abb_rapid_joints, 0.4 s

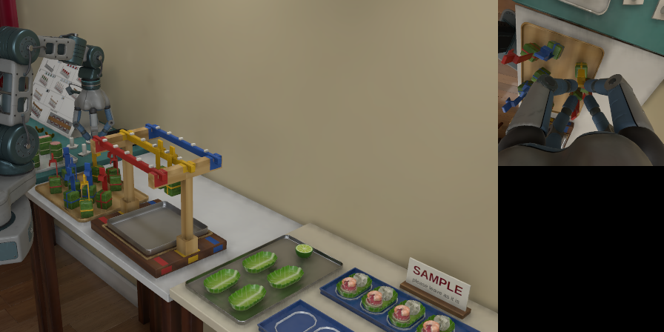R joints -59 17 4 109 1 67 46, 389 367 169, 0 -1 -100, 100 -6 0, 23, tips 0 -21 158, 21 0 157, 0 21 157, -21 0 157. Torso joints 541. Base. Camera 235 -1571 879, 31 87 -39, 95 -32 3
MoveAbsJ [-59.5,16.7,4.4,109.0,0.6,66.9,45.7], vmax, fine, tool0;
g_MoveTo 22.7;
Set_thumb [0.0,-20.9,157.5];
Set_index [21.0,0.0,157.4];
Set_middle [0.0,20.8,157.4];
Set_ring [-21.3,0.0,157.2];
Set_torso [541.1];
Set_base [0.0,0.0,0.0];

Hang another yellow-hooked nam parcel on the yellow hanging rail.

MoveAbsJ [-59.3,16.8,4.4,109.6,0.1,66.0,45.7], vmax, fine, tool0;
g_MoveTo 22.9;
Set_thumb [0.0,-20.6,157.2];
Set_index [21.3,0.0,157.5];
Set_middle [0.0,20.4,156.8];
Set_ring [-21.4,0.0,157.2];
